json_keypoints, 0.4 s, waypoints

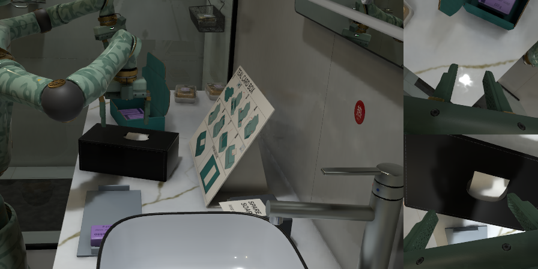R 428 -346 146, 0 1 -100, 98 -18 0, 107. L 582 213 191, 18 -12 -98, -98 -11 -16, 40. Base. Camera -17 -1657 658, 43 82 -37, 89 -45 5
{"right": {"points": [427.2, -346.6, 266.4, 365.2, -334.2, 146.3, 490.0, -357.5, 146.5]}, "left": {"points": [560.7, 227.8, 308.2, 552.6, 209.9, 186.1, 611.0, 216.4, 195.8]}, "base": [0.0, 0.0, 0.000]}

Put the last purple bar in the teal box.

{"right": {"points": [372.4, -486.8, 265.7, 310.1, -471.8, 146.0, 433.2, -502.4, 145.4]}, "left": {"points": [561.2, 227.7, 307.8, 552.9, 209.9, 185.7, 611.3, 216.4, 195.4]}}
